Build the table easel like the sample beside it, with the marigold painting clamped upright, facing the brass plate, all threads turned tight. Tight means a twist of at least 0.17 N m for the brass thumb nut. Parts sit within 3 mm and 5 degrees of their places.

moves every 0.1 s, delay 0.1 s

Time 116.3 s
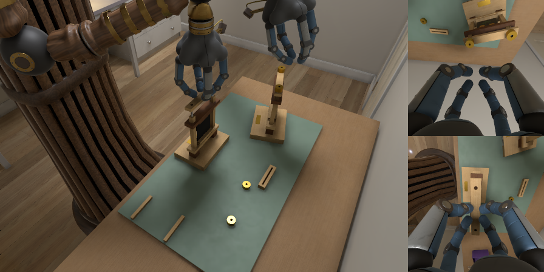C546 R496616406499600499525499403022t500478677i521502676m503520676r477498677e398575391 L563598422533592479476529593026t500523678i523500679m500477679r477500679e500549531

hold
hold
R498500499501500500500
R499500499502500500500
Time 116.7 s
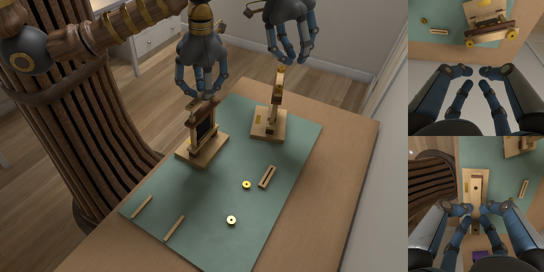C546 R496616406500600500525500403022t500478677i521502676m503520676r477498677e397575391 L563598422533592479476529593026t500523678i523500679m500477679r477500679e500549531

R499501498503501501500
R499503497504502501500
R499503497504502501500
R499503497504502501500
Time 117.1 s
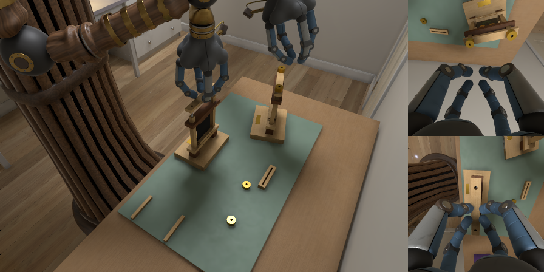C546 R497618406498600505523506403022t500478677i521502676m503520676r477498677e398575390 L563598422533592479476529593026t500523678i523500679m500477679r477500679e500549531

R499505498
R498506499
R498506500
R498505500
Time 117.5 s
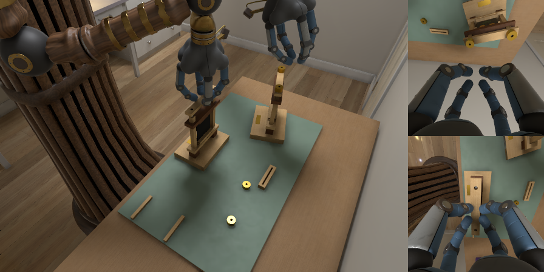C546 R497620405497600507521508403022t500478677i521502676m503520676r477498677e397575390 L563598422533592479476529593026t500523678i523500679m500477679r477500679e500549531

R498505500
R499505499
R499504499
R499502499
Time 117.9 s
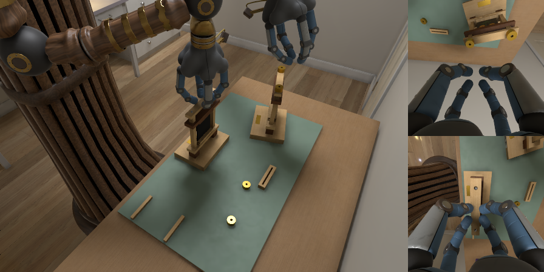C546 R497623405497600507521508403022t500478677i521502676m503520676r477498677e397575390 L563598422533592479476529593026t500523678i523500679m500477679r477500679e500549531

hold
R498500500
hold
hold
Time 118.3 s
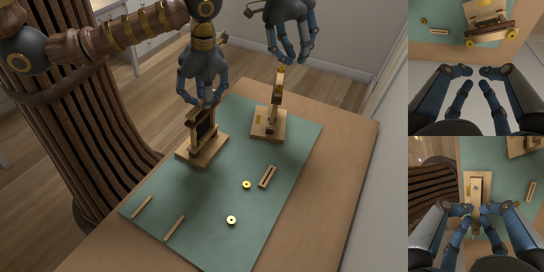C546 R497623405497600507521508403022t500478677i521502676m503520676r477498677e397575391 L563598422533592479476529593026t500523678i523500679m500477679r477500679e500549531

hold
R499499499t500499499i500498499m497500499r501502499
Rt500493501i507498501m497507501r495502501
Rt500489501i512498502m498513502r490502502
Rt500490502i511499503m499513503r490502502
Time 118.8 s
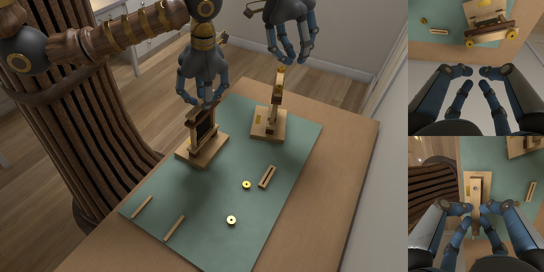C546 R497623405497600507521508403034t500472678i526500677m500526677r473499677e397575390 L563598422533592479476529593026t500523678i523500679m500477679r477500679e500549531

Rm500508502
Rr497500501
hold
hold
R498494500
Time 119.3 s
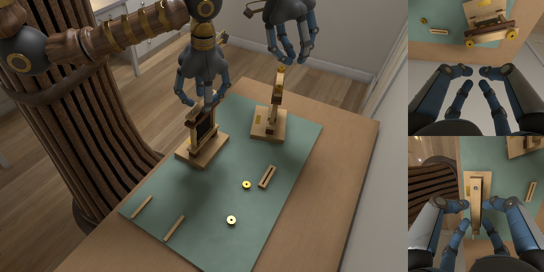C546 R497623405497600507521508403047t500467679i533500679m500533679r466500679e397575390 L563598422533592479476529593026t500523678i523500679m500477679r477500679e500549531

R499487499t500503500i497500500m500497500r503500500
R501484492499499499500t500502499i498500499m500498499r503500499
R503484483498498498500t500505498i493500497m500493497r507500497
R506492469497496496500t500501500i499500500m500499500r501500500
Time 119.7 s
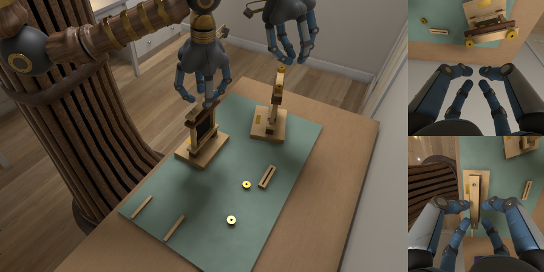C546 R498617402499600506523506403041t500470678i530500678m500530678r469500678e398575390 L563598422533592479476529593026t500523678i523500679m500477679r477500679e500549531

R509502457496493494500t500502500i497500499m500496499r504500499
R510512452495492493500t500504499i494500498m500494498r507500498
R509519454494493493500t500499501i501500501m500501501r499500501
R509525456494493493500t500501500i498500500m500498500r502500500
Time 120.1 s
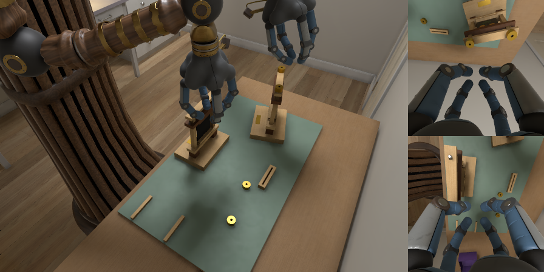C546 R503621382508600500533497406034t500473678i526500677m500526677r474500677e396575389 L563598422533592479476529593026t500523678i523500679m500477679r477500679e500549531

R509529458494492493500t500499501i503500502m500503502r497500502
R508532458494492493500t500502500i499500500m500499500r502500500
R508532459494493493500t500499501i502500501m500502501r498500501
R508532458494493493500t500500501m500501501
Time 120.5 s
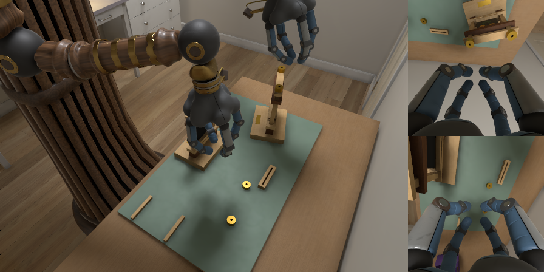C546 R508635364518598493543486411035t500472678i527500678m500527678r473500678e394575390 L563598422533592479476529593026t500523678i523500679m500477679r477500679e500549531

R509532458494493492500
R509531459494493492500
R508530461494493493500
R506526468495494494500
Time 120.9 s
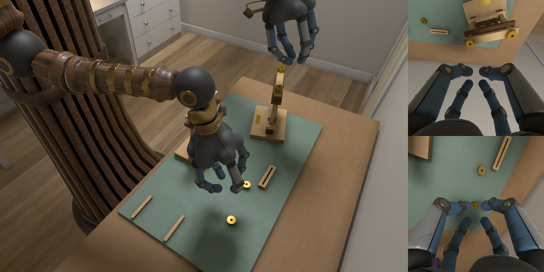C546 R513649345528595488551474418037t500472679i528500678m500529679r471500679e394575388 L563598422533592479476529593026t500523678i523500679m500477679r477500679e500549531

R504520474496495495500
R503513483497497496500
R502507490498498497500
R500503496
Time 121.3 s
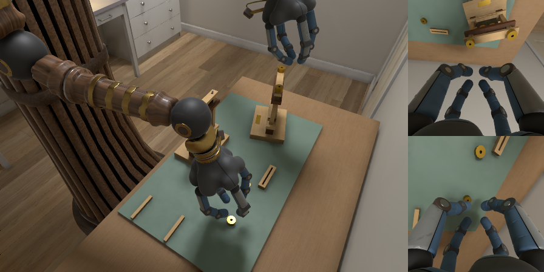C546 R515655337534593486554468422037t500472679i528500678m500529679r471500679e395575386 L563598422533592479476529593026t500523678i523500679m500477679r477500679e500549531

hold
hold
hold
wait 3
R500499500
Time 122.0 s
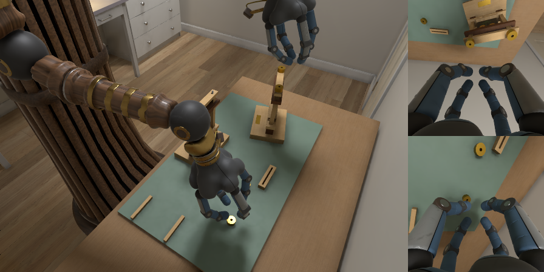C546 R515656337535593486554468422037t500472679i528500678m500529679r471500679e395575386 L563598422533592479476529593026t500523678i523500679m500477679r477500679e500549531

hold
hold
hold
R499503500501500502500
R499506500502500506500
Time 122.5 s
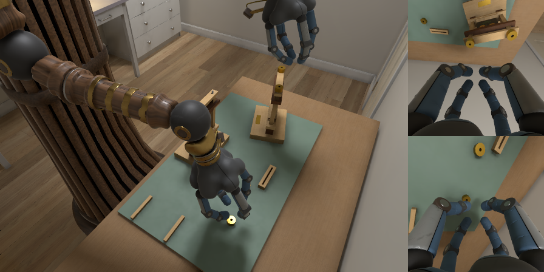C546 R516656337534593486554468422037t500472679i528500678m500529679r471500679e396575386 L563598422533592479476529593026t500523678i523500679m500477679r477500679e500549531

R500511499504500511500
R501516499506500515500
R501518499508500516500e540489467
R501518498507500516500
